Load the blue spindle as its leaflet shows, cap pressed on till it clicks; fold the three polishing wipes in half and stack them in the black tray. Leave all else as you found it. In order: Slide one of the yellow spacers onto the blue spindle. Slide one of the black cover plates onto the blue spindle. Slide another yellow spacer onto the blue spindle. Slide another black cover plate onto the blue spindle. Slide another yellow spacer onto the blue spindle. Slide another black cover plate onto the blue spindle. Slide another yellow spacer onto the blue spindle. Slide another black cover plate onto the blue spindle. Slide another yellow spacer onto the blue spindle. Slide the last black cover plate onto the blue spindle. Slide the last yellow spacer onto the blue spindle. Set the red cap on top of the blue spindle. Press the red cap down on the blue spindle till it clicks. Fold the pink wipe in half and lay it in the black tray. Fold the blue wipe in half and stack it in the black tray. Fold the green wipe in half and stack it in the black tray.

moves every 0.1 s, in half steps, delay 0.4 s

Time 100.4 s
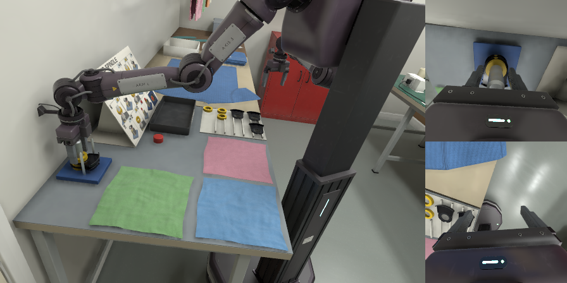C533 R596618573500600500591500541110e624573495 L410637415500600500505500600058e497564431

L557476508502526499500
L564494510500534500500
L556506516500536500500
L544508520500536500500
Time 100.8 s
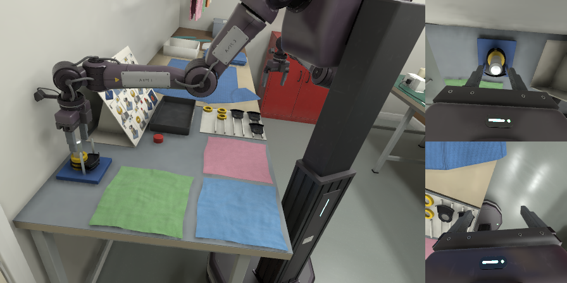C533 R596618573500600500591500541110e624573495 L413626416500600500509500600058e501566429

L534510523500536500500
L529510526500536500500
L527508527500536500500
L526508526500536500500
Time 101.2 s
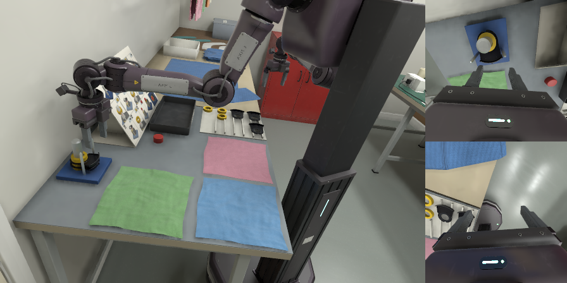C533 R596618573500600500591500541110e624573495 L425625419500600500534500594058e514573428

L526510526500536500500
L526510526500536500500
L526508526500536500500
L527508527502536499500
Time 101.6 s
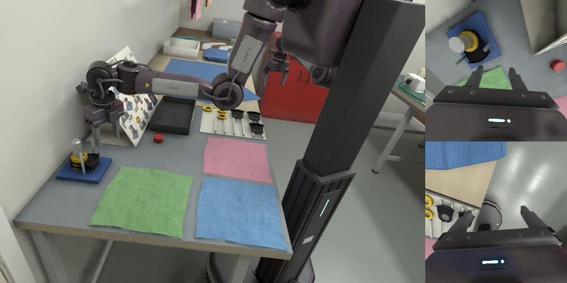C533 R596618573500600500591500541110e624573495 L431627425500600500559500581058e521575430

L527508527502536499500
L525508528500536500512
L525506528500536500500
L524506530501536502500
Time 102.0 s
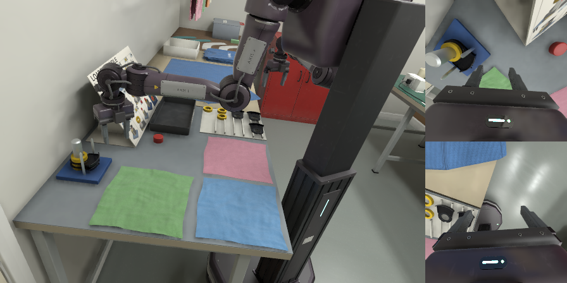C533 R596618573500600500591500541110e624573495 L437629431500600500579500561058e527576431

L525506531501536502500
L525504531500536500500
L525504531500536500500
L525504531500536500500
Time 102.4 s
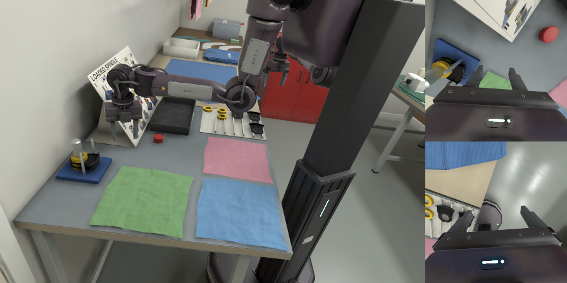C533 R596618573500600500591500541110e624573495 L442631437500600500593500537058e532577432

L523504532500536500500
L525504534500536500500
L523502532500536500500
L525502534500536500500
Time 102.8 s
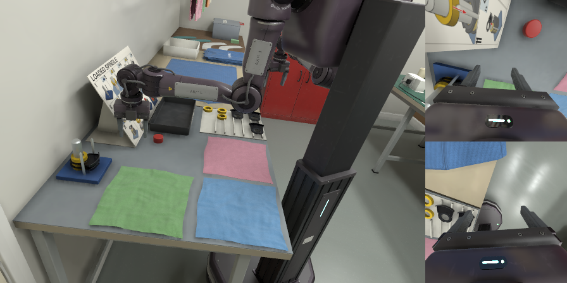C533 R596618573500600500591500541110e624573495 L447633445500600500600500509070e536577432

L523502535502536499500
L523502535502536499500
L523502535501536502500
L523502535501536502500
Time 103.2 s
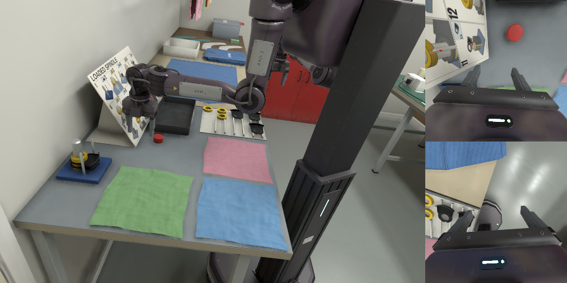C533 R596618573500600500591500541110e624573494 L452634452500600499598500481070e540577432

L524500537500536500500
L523500535500536500500
L521500536500536500500
L523500538500536500500
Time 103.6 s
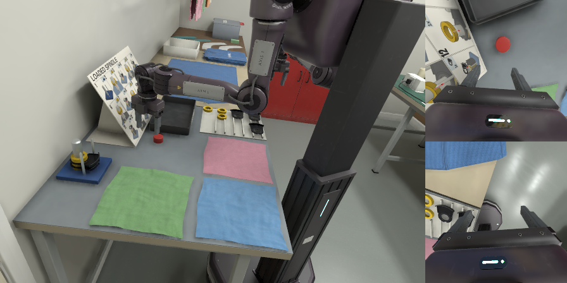C533 R596618573500600500591500541110e624573494 L457635460500600500589500454070e542577432

L524500537500536500500
L524500537502536499500
L524500537502534499500
L527500537500536500500
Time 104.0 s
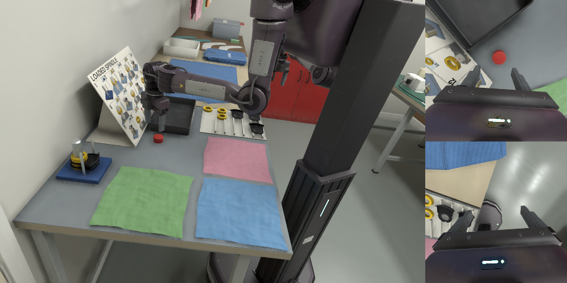C533 R596618573500600500591500541110e624573494 L461635469500600500573500431070e542577431

L529500536500536500500
L530500535501536502500
L532500534501536502500
L532500534500536500500
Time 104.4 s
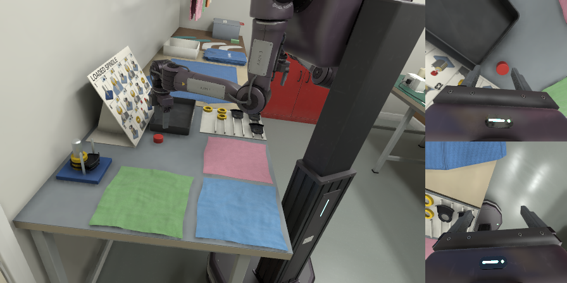C533 R596618573500600500591500541110e624573494 L466636478500600500551500414070e542577432

L533500535502536499500
L536500536502536499500
L540500535500536500500
L539500534500536500500
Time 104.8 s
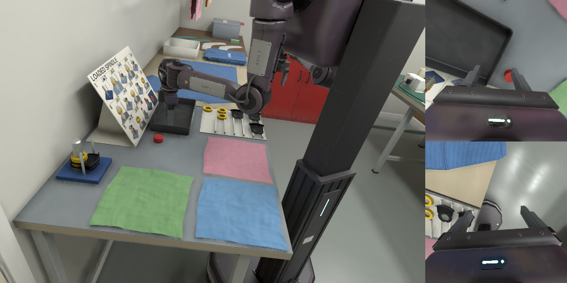C533 R596618573500600500591500541110e624573494 L473636486499600500525500403070e542577431

L541500532500536500500
L543500533500536500500
L545500532500536500500
L548500532502536499500
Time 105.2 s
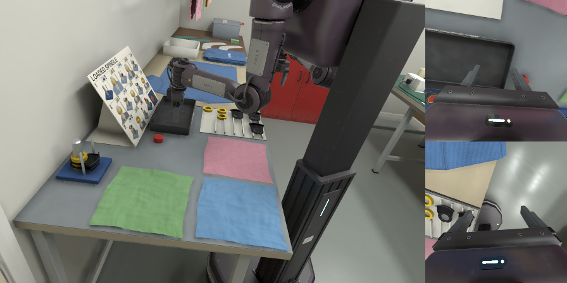C533 R596618573500600500591500541110e624573494 L481636494500600500497500400070e541577431

L552500531502536499500
L555500532500536500500
L557502531500536500500
L560502528500534500500
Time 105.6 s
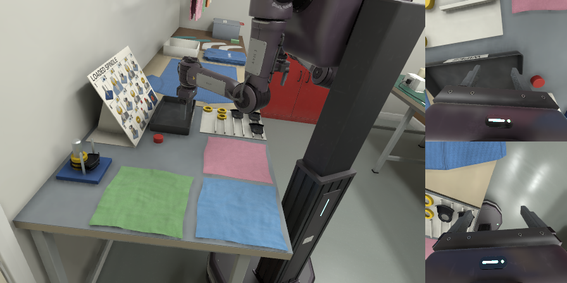C533 R596618573500600500591500541110e624573494 L490637501500600500469500405070e540577431

L560500528500536500500
L560500528502536499500
L561500530502536499500
L563500529500536500500e495500514
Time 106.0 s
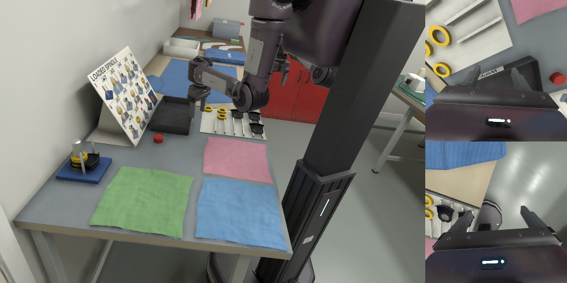C533 R596618573500600500591500541110e624573494 L503637509500600500444500417070e540577432

L561500530500536500500e495500516
L560502528500536500500
L560502528502536499500
L560500528502536499500
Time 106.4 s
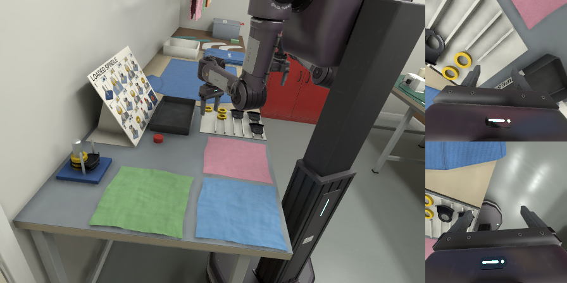C533 R596618573500600500591500541110e624573494 L516638516500600500423500436070e538577433

L560500528500536500500
L561500530500536500500
L561500530500536500500
L560502528502534499500
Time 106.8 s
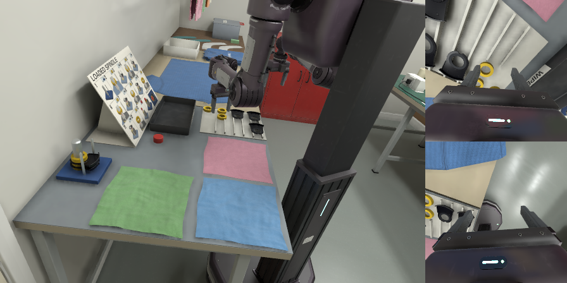C533 R596618573500600500591500541110e624573494 L529638522500600500408500460070e537577437

L553508526502530499500
L544518520500526500500
L528532512499518498500
L512540503
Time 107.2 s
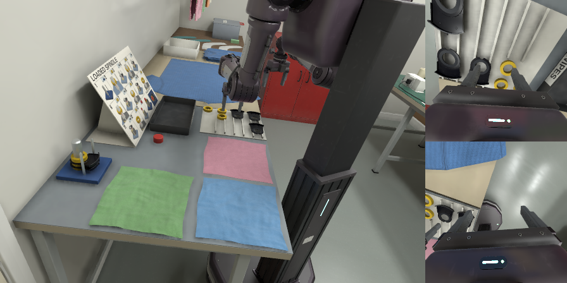C533 R596618573500600500591500541110e624573494 L543639529499600500401499487070e535576445

L502538499
L498532497
L498518497
hold
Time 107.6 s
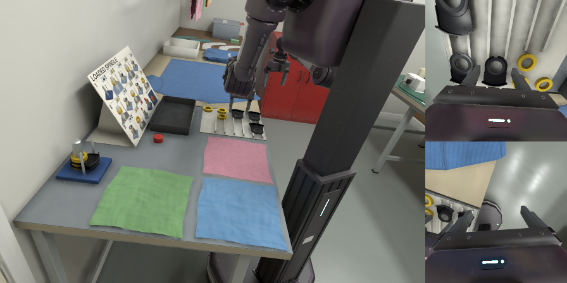C533 R596618573500600500591500541110e624573494 L551645533500600499400500504070e532574452

hold
hold
hold
hold
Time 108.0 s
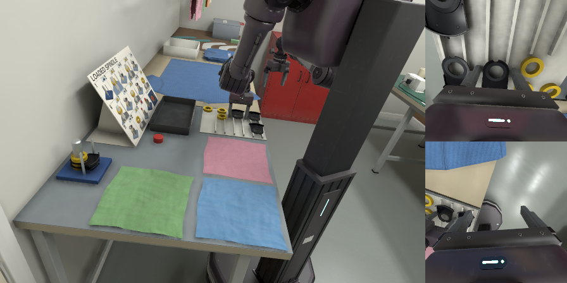C533 R596618573500600500591500541110e624573494 L551650533500600500400500504070e529573454

hold
L499498496
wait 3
L500498500501500502460
L500498500501500502460
L500498497500500500460
hold
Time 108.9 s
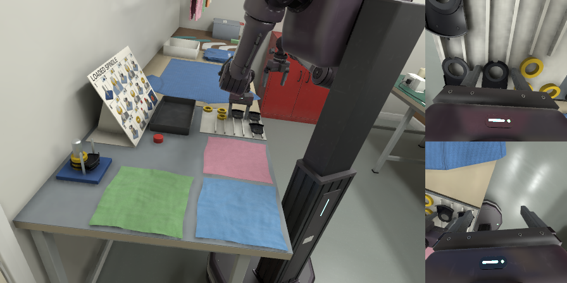C533 R596618573500600500591500541110e624573494 L551650533500600500400500504070e529573453

L500500497500500500460
L500500500500502500490
L499500498500500500490
L500500497500500500490
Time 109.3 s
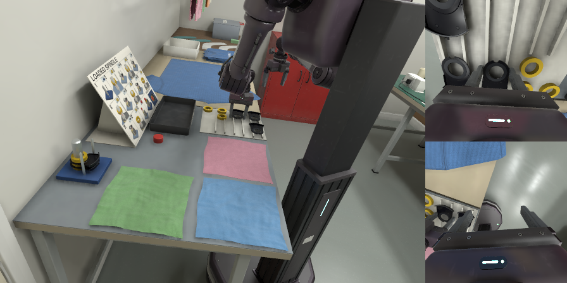C533 R596618573500600500591500541110e624573494 L551650533500600500400500504057e528573453

hold
hold
hold
hold
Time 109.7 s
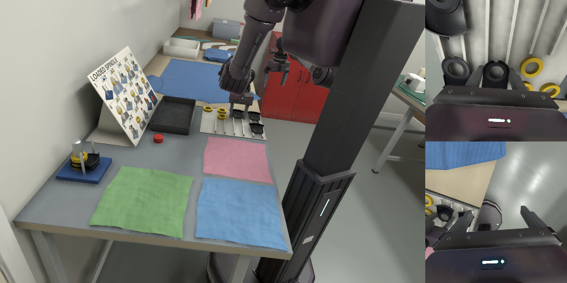C533 R596618573500600500591500541110e624573494 L551650533500600500400500504057e528573454

L500484497
L498468497
L492454496502494499500e525508484
L482452488500488500500
L465466479500478500500
L448482473500468500500
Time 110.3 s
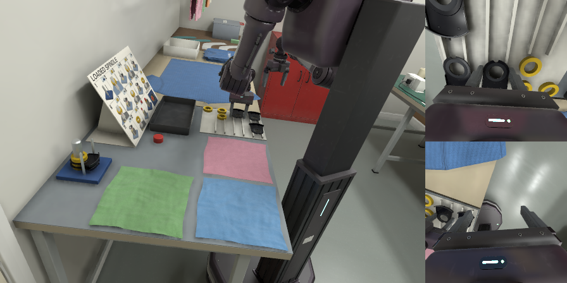C533 R596618573500600500591500541110e624573494 L551648533500600500400500505057e529573453

L441492469500464500500
L439496467500464500500
L439496467500464500500
L439496467498464501500
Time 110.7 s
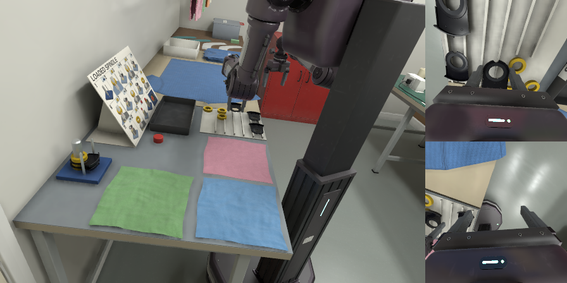C533 R596618573500600500591500541110e624573494 L545640530500600500400500491057e534575448

L442496468498464501500
L442496468501464502500
L441496469501464502500
L439496467500464500500
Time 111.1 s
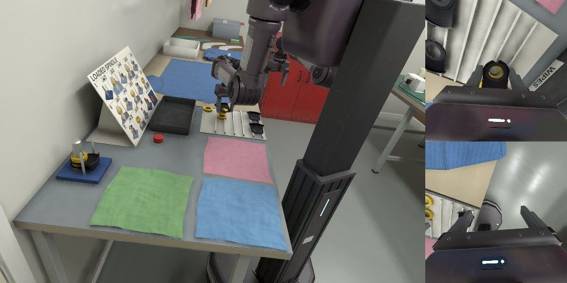C533 R596618573500600500591500541110e624573494 L531639523501600500407501464057e536577440

L441494469500464500500
L442496468500464500500
L442494468500464500500
L442496468498464501500
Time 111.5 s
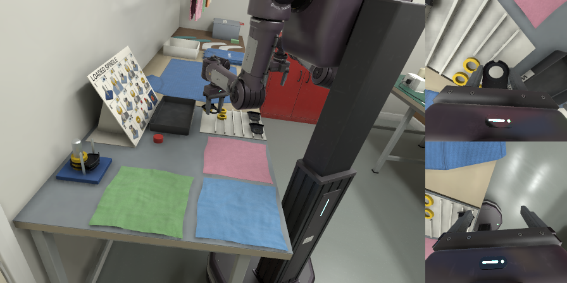C533 R596618573500600500591500541110e624573494 L518638516500600500420500439057e537577434

L442496468498464501500
L444496467500464500500
L447496467501464502500
L451494466501464502500
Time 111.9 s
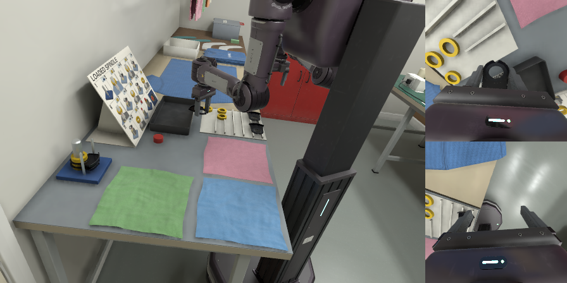C533 R596618573500600500591500541110e624573494 L504637509501600500440501420057e540577432

L453494465500464500500
L455496466500464500500
L457496464498464501500
L461496464498464501500
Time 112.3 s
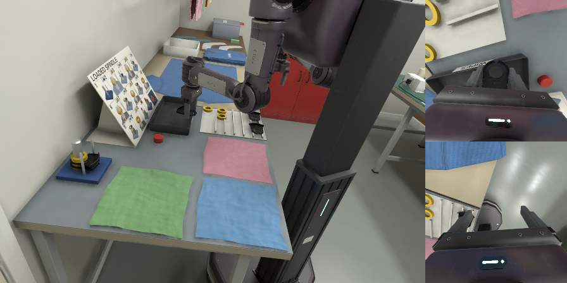C533 R596618573500600500591500541110e624573494 L492637502500600500465500406057e541577432

L464496464500464500500
L466496463500464500500
L466496463500464500500
L469496463500464500500
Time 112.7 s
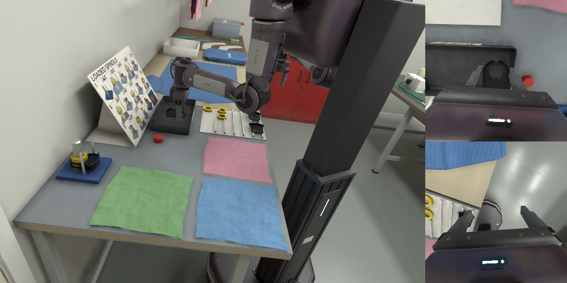C533 R596618573500600500591500541110e624573494 L482636495500600500493500400057e541577432

L470496462500464503500
L470496462500464503500
L472496461500464500500
L475496462500464500500
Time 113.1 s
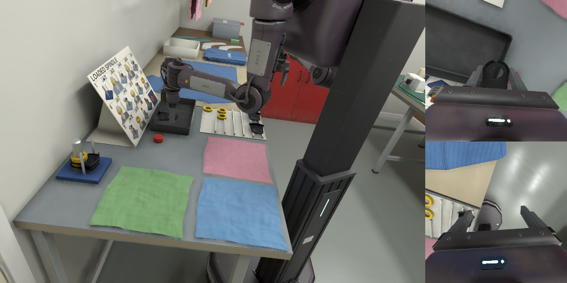C533 R596618573500600500591500541110e624573494 L474636487501600500521500402057e542577432

L477496462500464500500
L477496462500464500500
L479496461500464500500
L479496461498464501500
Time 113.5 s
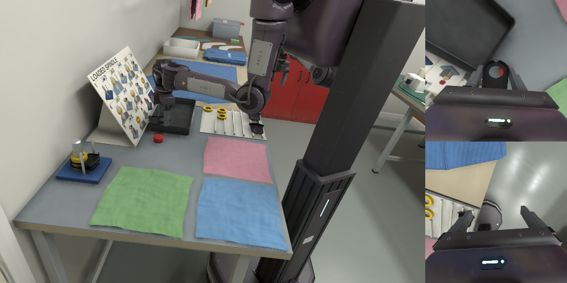C533 R596618573500600500591500541110e624573494 L467635478500600500548500412057e542577432

L481496460498464501500
L481496460500464500500
L482496461500464500500
L482496461500464500500
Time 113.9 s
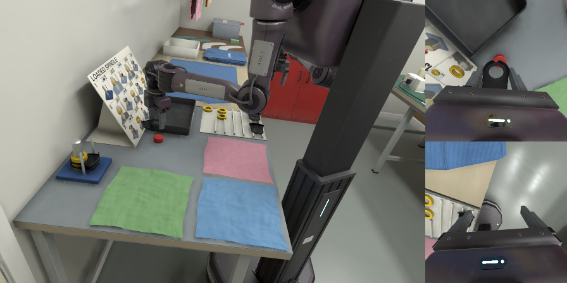C533 R596618573500600500591500541110e624573494 L462635470500600500570500429057e542577433

L480494462500464500500
L480494462498464501500
L480494462498464501500
L482494461500464500500
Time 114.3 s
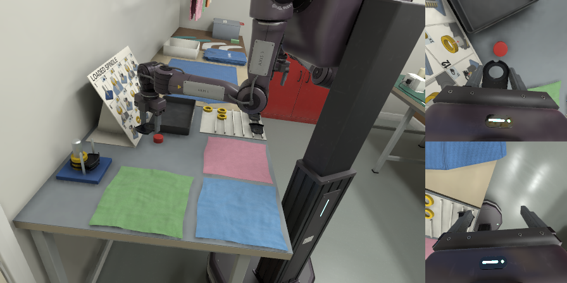C533 R596618573500600500591500541110e624573494 L457634461500600500587500451057e542577433

L481494464500464500500
L480494462500464500500
L481494464500464500500
L480492465498464501500
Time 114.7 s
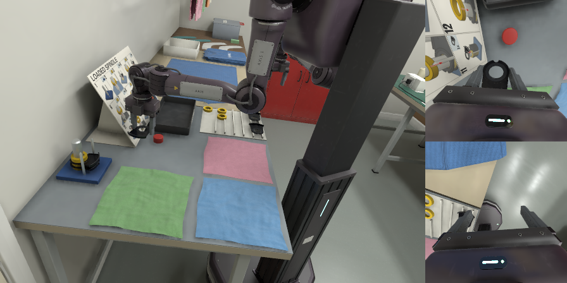C533 R596618573500600500591500541110e624573494 L452633453500600500597500478057e540577433

L480492465498464501500
L480492465500464500500
L478490466501464502500
L481490467501464502500
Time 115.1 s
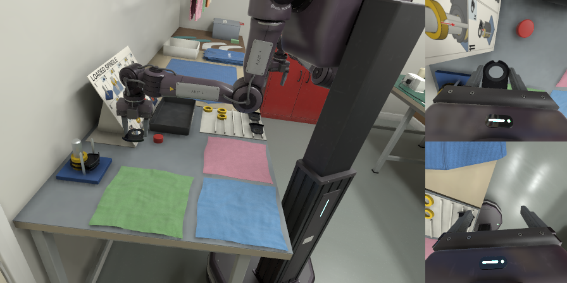C533 R596618573500600500591500541110e624573494 L448632445500600500600500506057e537577433

L481490467500464500500
L479488468500464500500
L479488468500464500500
L479488471498464501500
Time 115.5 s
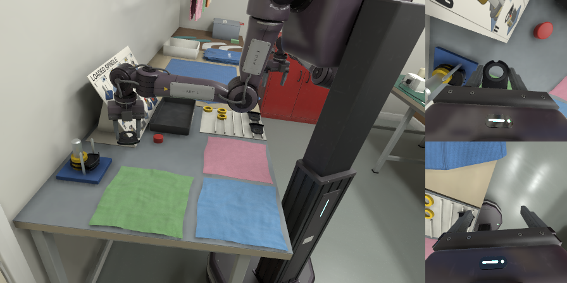C533 R596618573500600500591500541110e624573494 L442631438500600500594500534057e533577433

L479488471498464501500
L479488471500466500500
L479486471500464500500
L479486471500464500500
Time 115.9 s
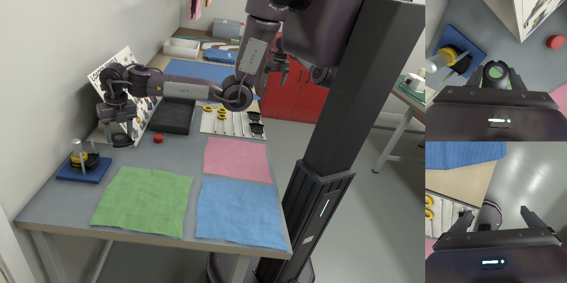C533 R596618573500600500591500541110e624573494 L437629431500600500581500559057e529577432

L479486471500464500500
L478488474500464500500
L474488474500464500500
L470488475500464500500
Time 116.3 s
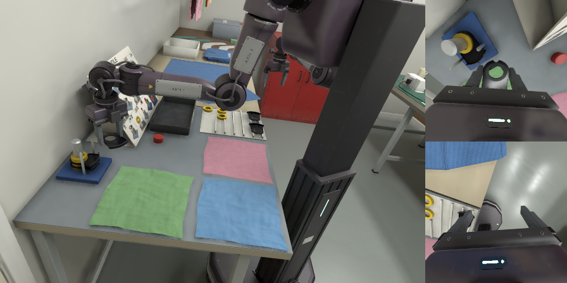C533 R596618573500600500591500541110e624573494 L432627424500600500562500579057e523576430

L462488478500464500500
L454490481498466501500
L450490489498472501500
L451492494501476502500
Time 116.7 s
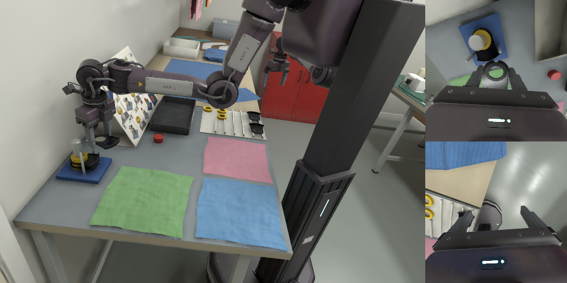C533 R596618573500600500591500541110e624573495 L426624419501600500537500593057e517574429

L462494498501482502500
L474496499498486501500
L489496498
hold
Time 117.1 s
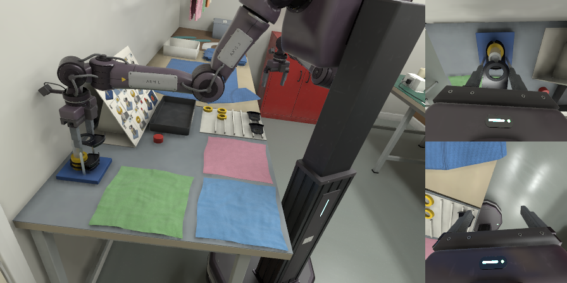C533 R596618573500600500591500541110e624573495 L415623415500600500514500599057e506569427

hold
hold
hold
hold
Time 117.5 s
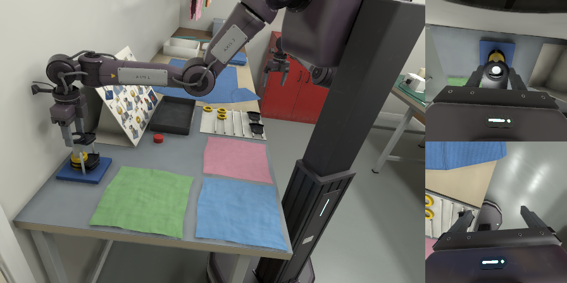C533 R596618573500600500591500541110e624573495 L410622415500600499505501600057e499565427

hold
L504498499
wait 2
L503496500
hold
L503502500
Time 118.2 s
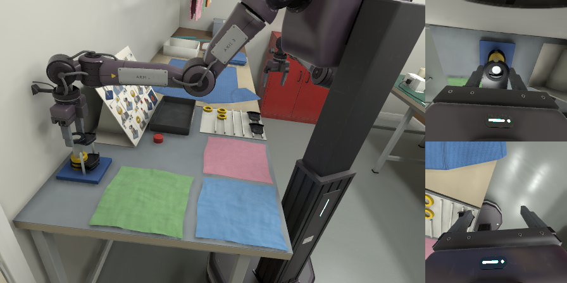C533 R596618573500600500591500541110e624573494 L410622415500600499505501600057e499566427

L503512500
L503518500
L503518500e490494510
L504520499e490494510
L504524499e493494507
L504532499502500499500e494496505
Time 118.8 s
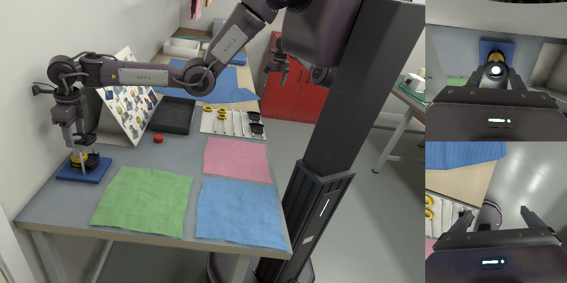C533 R596618573500600500591500541110e624573495 L410624415500600499505501600057e499566428

L503538500e491494504
L503540500e489494505
L504536499e489492505
L504524499
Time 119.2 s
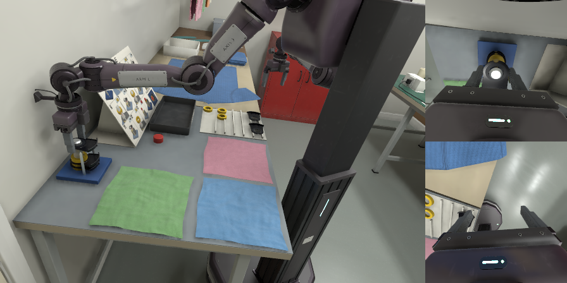C533 R596618573500600500591500541110e624573495 L410629415500600499505501600057e498565429

hold
hold
L503498500501500502511
hold
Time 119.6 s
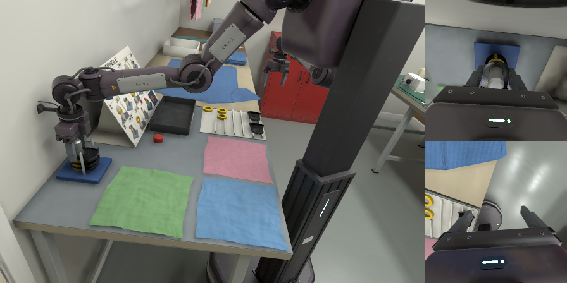C533 R596618573500600500591500541110e624573494 L410638415500600500505500600057e497564430

L503498500500500500500
hold
hold
hold
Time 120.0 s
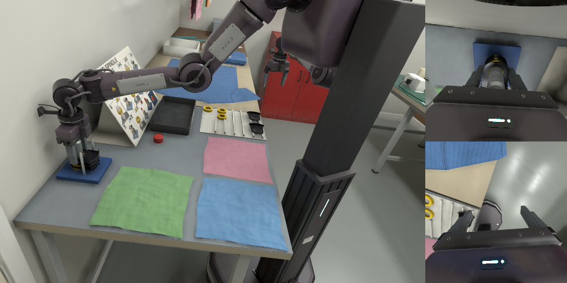C533 R596618573500600500591500541110e624573495 L410639415500600500505500600057e496564430

hold
L503498498
L503496498
hold
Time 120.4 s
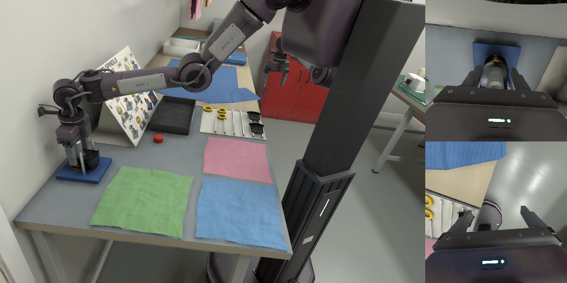C533 R596618573500600500591500541110e624573495 L410639416500600500505500600068e496564430

hold
L503496498
L502484499
L503468500
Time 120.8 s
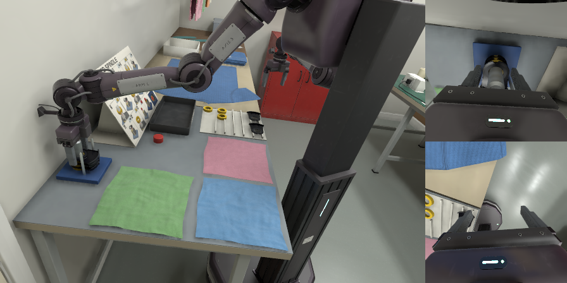C533 R596618573500600500591500541110e624573494 L410639416500600500505500600068e496564430

L504450499
L508440497
L524444500500502500500
L550460504500508500500
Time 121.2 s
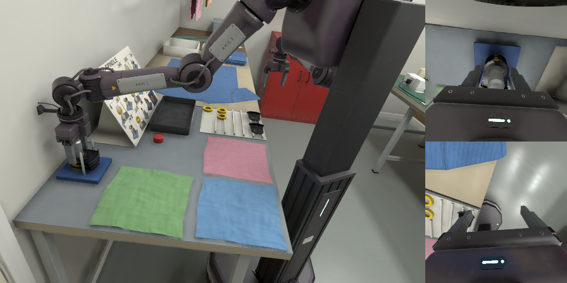C533 R596618573500600500591500541110e624573494 L410637415500600500505500600068e497564430

L573482516500514500500
L588502530500520500500
L585518550500526500500
L575526567500530500500
